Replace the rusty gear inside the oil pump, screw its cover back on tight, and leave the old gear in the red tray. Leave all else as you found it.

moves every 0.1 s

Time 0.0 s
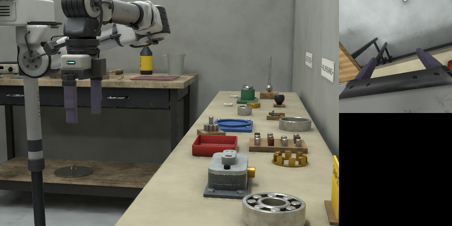C509 R460538504500600500526500597110e492488588

hold
B505501501
B516504505
B532508509
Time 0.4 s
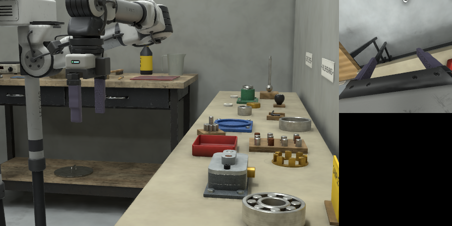C509 R464538504500600500525500597110e494488589

B546511513
B556513515
B558514516
B554513515
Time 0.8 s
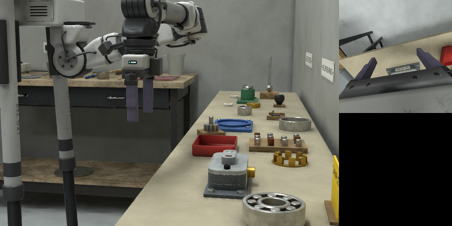C509 R493539509500600500521500598110e517488594

B543510513
B529507509
B513503504
hold
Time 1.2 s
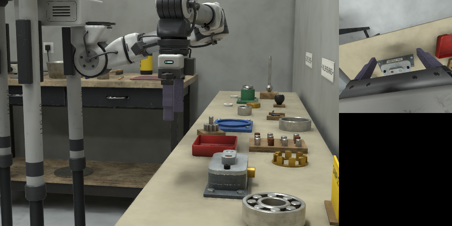C509 R506539512500600500519500598110e532488598

hold
hold
hold
hold
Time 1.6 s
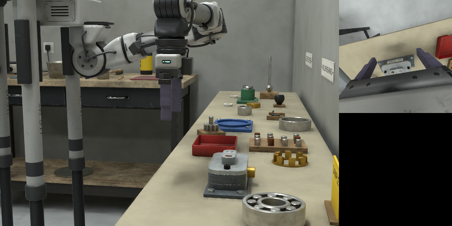C509 R505538511500600500519500598110e531488598

hold
R505502501500492500460
R512505502500483500460
R521508504500470500460
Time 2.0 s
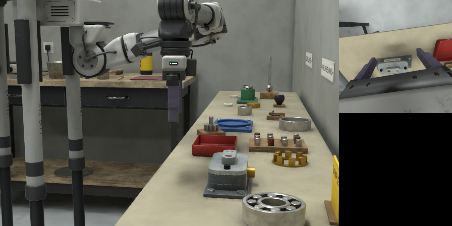C509 R508540512500600500504500600110e532488599

R527510505500460500500
R533512506500451500500
R535514506500447500460
R537514506500444500460
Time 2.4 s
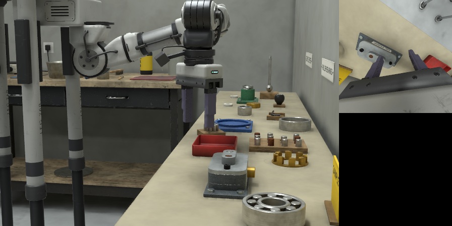C509 R522545514500600500439500579070e532487604

R537514506500445500460
R534513506500449500460
R530511505500455500460
R522508503500466500461
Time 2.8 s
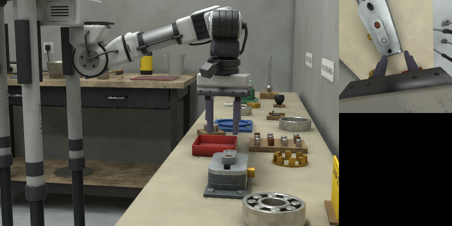C509 R535550516499600500403499523039e533487607

R515506503500478499500
R507503502500489499500
hold
hold
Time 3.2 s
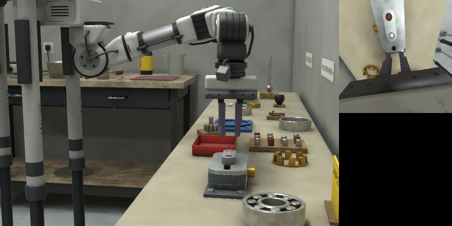C509 R538551517500600500400500509021e533487607

hold
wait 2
R501507497
R501514495
R502519494
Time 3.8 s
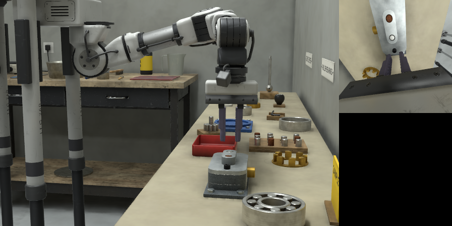C509 R538554516500600500400500509021e533488606

R502518495
R501517497
R500514499500500500478
R500508500
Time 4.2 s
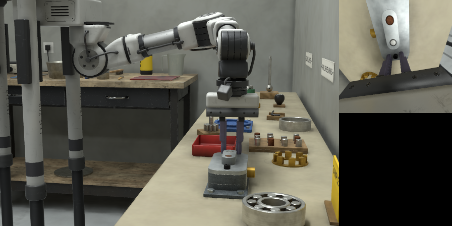C509 R538561515500600500400500509021e534492605

hold
hold
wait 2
R500501500500498500500
R500501500500488500500
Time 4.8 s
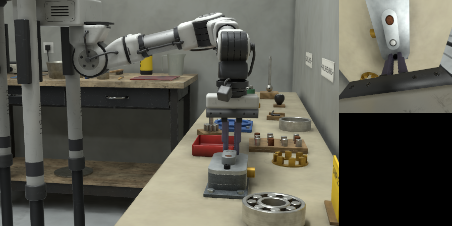C509 R538561515500600500400500508012e534492605

R500501500500476500500
R500501500500460500500
R500501500500448501500
R500501500500441501500
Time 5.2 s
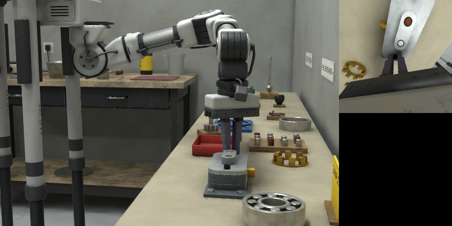C509 R538561515500600500409500459012e533490604

R500501500500440500500
R500502500501440500500
R500502500501443500510
R500502500500463500504
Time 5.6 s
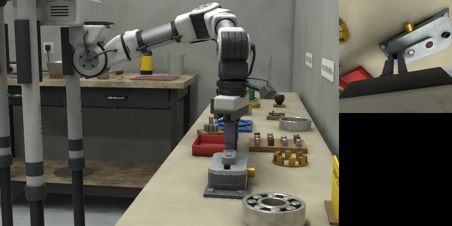C509 R538561515500600500468500405011e532485604

R500502500500485500500
hold
R499501501
R495500501
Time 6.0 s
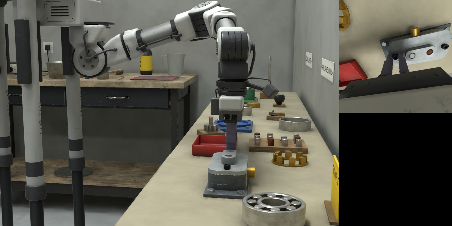C509 R538561515500600500481500402015e531484604

R491499503
R492499505
R498499507500500500500
R511499504
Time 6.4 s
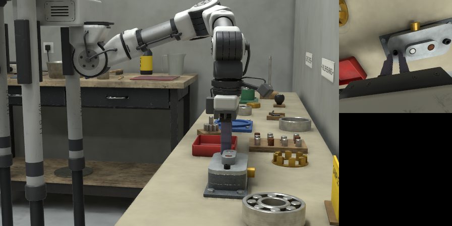C509 R536560516500600500481500402017e531483605

R522499500
R521500493
R508501489
R489500493
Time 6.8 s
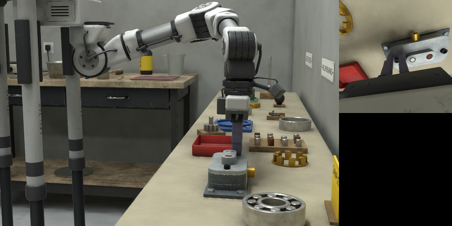C509 R542560514500600500481500402015e532485602

R477499500
R479499508
R493499511
R512500508
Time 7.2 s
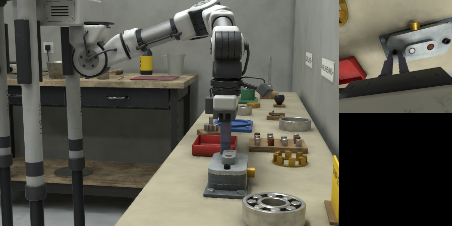C509 R535560516500600500481500402016e531483605

R524500500
R522500493
R507501489
R488500493
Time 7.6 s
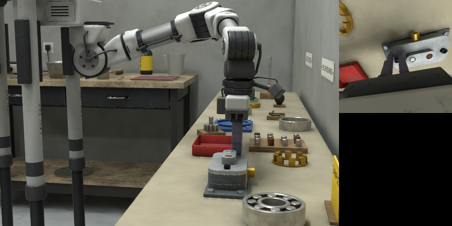C509 R541560514500600500481500402015e532485602

R478500500
R479500507
R494499511
R512500508
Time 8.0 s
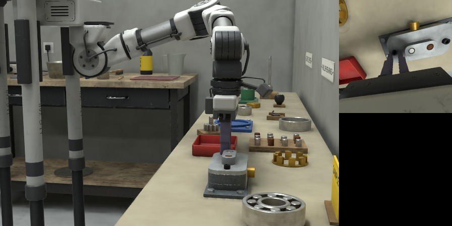C509 R535560515500600500481500402015e531483605

R523500500
R521500493
R507501489
R489501493
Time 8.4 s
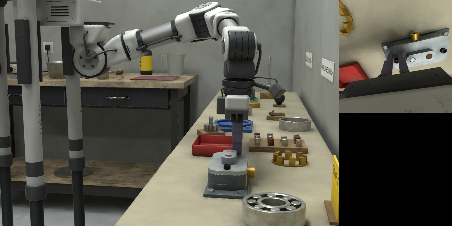C509 R541560514500600500481500402016e532485602

R477500500
R479499507
R493499512
R512500508
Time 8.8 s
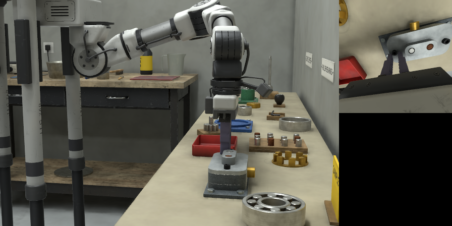C509 R535560515500600500481500402015e531483605

R523500500
R522501493
R508501489
R488501493
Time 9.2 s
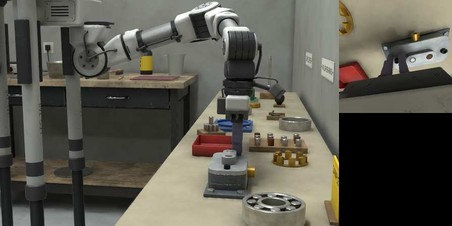C509 R542560514500600500481500402015e532485602

R477499500
R479499508
R493499511
R512500508
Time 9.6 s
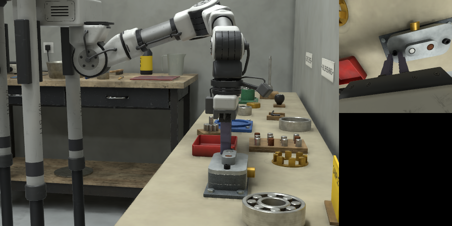C509 R536560516500600500481500402016e531483605

R523500500
R522500494
R507501492
R489501495
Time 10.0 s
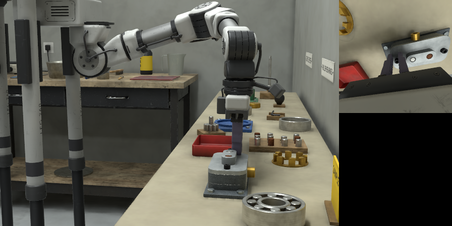C509 R542560514500600500481500402015e532485603

R477500501
R481500507
R493499508
R512500504
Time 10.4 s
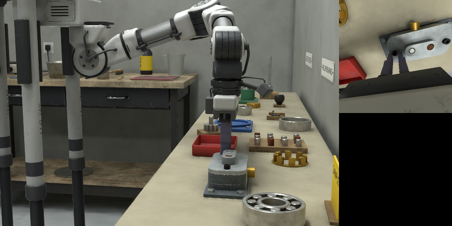C509 R536560516500600500481500402016e531483605

R523500498
R520500494
R507501493
R488500496
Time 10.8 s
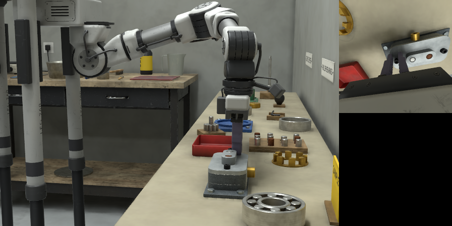C509 R541560514500600500481500402015e532485603

R478500502
R482500506
R495500508
R512500505
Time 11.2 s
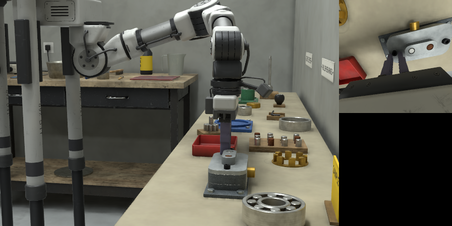C509 R536560516500600500481500402016e531483604

R523500499
R519500494
R506500492
R488500496
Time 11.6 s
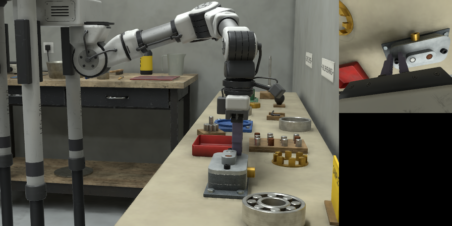C509 R542560514500600500481500402015e532485602

R477500502
R479498505
R489496505
hold
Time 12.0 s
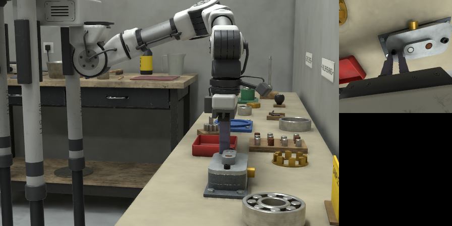C509 R535559515500600500481500402015e531483604

hold
hold
R500488499500501500500e501502502
R500478497500504500506e502505502
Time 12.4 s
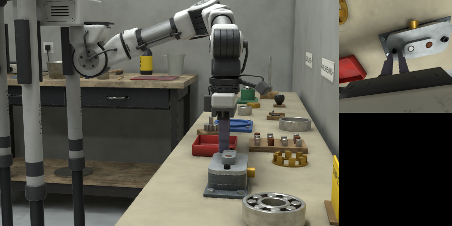C509 R535558515500600500480500402015e531483605

R500479487500518500500e501508491
R499490476500533500500e500513478
R498498466500546500500e497514468
R498500462500551500500e495516464
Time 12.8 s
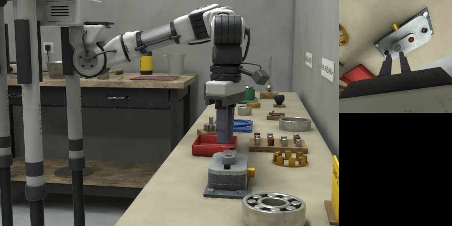C509 R534552507500600500444500417021e531487597

R498500461499554500500e492514461
R497500461499553500500e490514462
R498500465499549499500
R498500469499542500500
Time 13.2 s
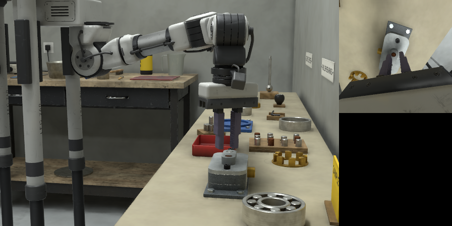C509 R533552492500600500403500475021e527493582

R499500478500531500500
R499500485500521500500
R500500492500511499500
R500500497
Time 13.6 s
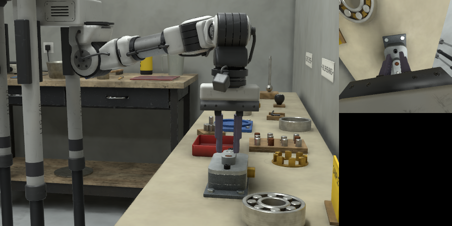C509 R533552485500600501400500508021e524495575

hold
R500500501499500500500
hold
hold
